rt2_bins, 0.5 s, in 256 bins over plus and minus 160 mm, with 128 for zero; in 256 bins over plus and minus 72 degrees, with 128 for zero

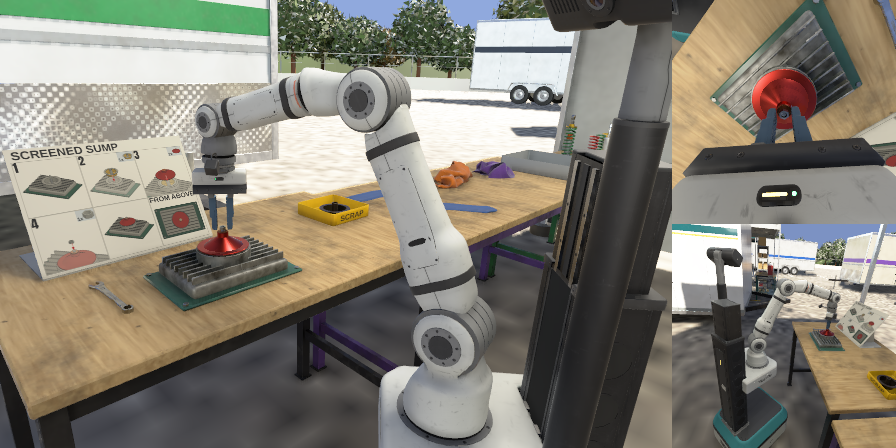R 532 -265 126, 0 0 -100, 97 24 0, 21. Base. Camera 213 685 461, 7 -94 -32, -100 -8 3

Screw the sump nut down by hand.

0 128 128 128 128 128 132 252 128 128 128
